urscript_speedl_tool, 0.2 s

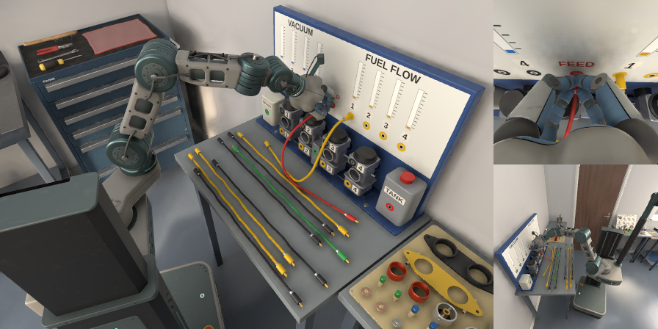R 205 579 853, 62 66 43, 2 53 -85, 6, tips 0 -8 159, 10 0 160, 0 17 156, -18 0 157. Base. Camera 800, -5 70 72, 100 7 0

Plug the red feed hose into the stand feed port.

speedl(in_tool([-0.001, 0.000, 0.004, 0.00, 0.00, 0.00]), a=5)
rq_move(255)
set_thumb([0.000, 0.000, 0.000])
set_index([0.000, 0.000, 0.000])
set_middle([0.000, 0.000, 0.000])
set_ring([0.000, 0.000, 0.000])
set_base([0.000, 0.000, 0.00])
